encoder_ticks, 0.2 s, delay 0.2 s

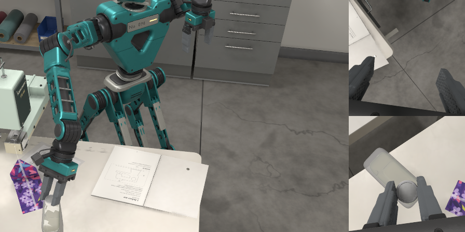R joints -58 132 9 54 -65 47 63, 522 -659 152, 18 -46 -87, -93 -37 0, 31. L joints 134 8 -102 75 -47 97 -116, 410 -4 402, 0 0 -100, 0 100 0, 94. Torso joints 143. Camera 1360 -998 1155, -57 54 -62, 65 76 7
1386,3552,2156,2666,1311,2586,2767,31,3574,2143,882,2897,1517,3155,732,94,143

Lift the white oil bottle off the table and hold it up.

1395,3552,2153,2669,1310,2591,2766,0,3575,2144,882,2899,1517,3155,732,94,143
